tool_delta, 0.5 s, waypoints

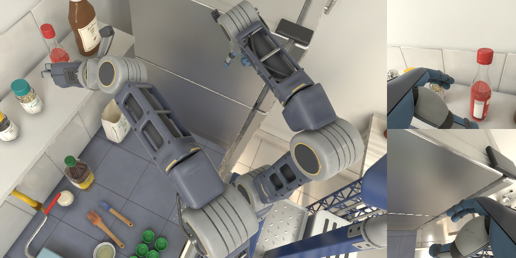R 192 640 573, -23 97 4, 88 19 43, 52, tips 12 7 104, 20 72 105, 5 72 105, -8 34 55. L -240 568 458, -25 70 67, 96 7 28, 72, tips 13 3 105, 20 -82 105, 5 -82 106, -9 -34 55. Camera 2022, 9 88 47, 99 -10 0

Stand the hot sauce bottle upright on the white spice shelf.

R500500500500500500499t500499500i500500500m500500500r500500500 L486525463500500500501t500500500i500500500m500499500r500500500
